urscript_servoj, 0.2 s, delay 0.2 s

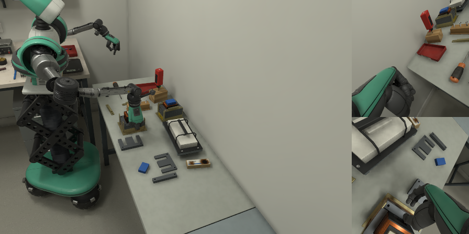R joints 82 72 -93 96 80 -77 106, 460 -363 85, -10 53 -84, 15 -83 -54, 24, tips 15 27 124, 23 66 125, 6 67 125, -10 40 66, -22 39 59. L joints -9 59 21 130 64 -76 8, 410 323 195, 0 1 -100, -95 30 0, 0, tips 21 -44 81, 18 -47 124, 6 -44 75, -10 -40 66, -22 -39 59. Torso joints 293. Base. Camera 286 -1535 1005, 26 76 -59, 96 -27 8
servoj([1.4298, 1.2546, -1.6159, 1.6754, 1.4003, -1.3491, 1.8463]) # right
rq_move(191) # right
set_thumb([0.015, 0.027, 0.124]) # right
set_index([0.023, 0.066, 0.125]) # right
set_middle([0.006, 0.067, 0.125]) # right
set_ring([-0.010, 0.040, 0.066]) # right
set_little([-0.022, 0.039, 0.059]) # right
servoj([-0.1528, 1.0314, 0.3746, 2.2676, 1.1097, -1.3346, 0.1438]) # left
rq_move(255) # left
set_thumb([0.021, -0.044, 0.081]) # left
set_index([0.018, -0.047, 0.124]) # left
set_middle([0.006, -0.044, 0.075]) # left
set_ring([-0.010, -0.040, 0.066]) # left
set_little([-0.022, -0.039, 0.059]) # left
set_torso([0.293])
set_base([0.000, 0.000, 0.0000])

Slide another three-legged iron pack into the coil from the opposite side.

servoj([1.4525, 1.3282, -1.6021, 1.7554, 1.2586, -1.3322, 1.5132]) # right
rq_move(147) # right
set_thumb([0.015, 0.019, 0.124]) # right
set_index([0.023, 0.075, 0.125]) # right
set_middle([0.006, 0.075, 0.125]) # right
set_little([-0.021, 0.039, 0.059]) # right
set_index([0.018, -0.048, 0.125]) # left
set_middle([0.006, -0.044, 0.074]) # left
set_base([0.000, 0.000, -0.0001])
